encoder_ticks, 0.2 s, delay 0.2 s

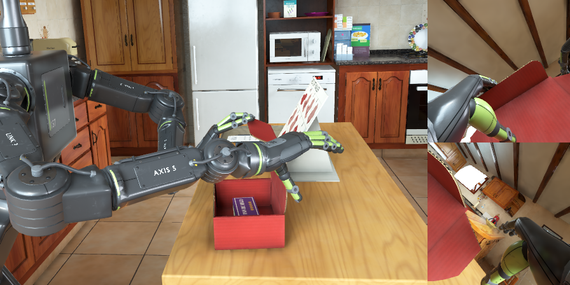R joints 57 55 -60 90 36 -11 31, 668 -243 204, 68 24 -69, 60 34 72, 96, tips 15 -12 123, 21 106 124, 4 106 125, -13 107 122, -28 104 102. L joints 70 13 -113 93 -56 -100 113, 556 -17 206, 100 -6 -6, -6 1 -100, 96, tips 15 11 123, 21 -110 123, 4 -105 126, -12 -105 121, -28 -105 102. Torso joints 472. Base. Camera 478 -1135 518, 0 96 -27, 100 -1 -4
2700,2670,1366,3073,2458,1921,2396,96,15,-12,123,21,106,124,4,106,125,-13,107,122,-28,104,102,2842,2200,765,3108,1411,913,3336,96,15,11,123,21,-110,123,4,-105,126,-12,-105,121,-28,-105,102,472,0,0,2048

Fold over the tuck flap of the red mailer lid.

2698,2669,1368,3074,2456,1920,2397,96,15,-12,123,21,106,124,4,106,125,-13,106,122,-28,104,103,2812,2252,792,3186,1362,914,3288,96,15,13,123,21,-105,125,4,-106,125,-12,-107,122,-28,-105,102,473,0,0,2048
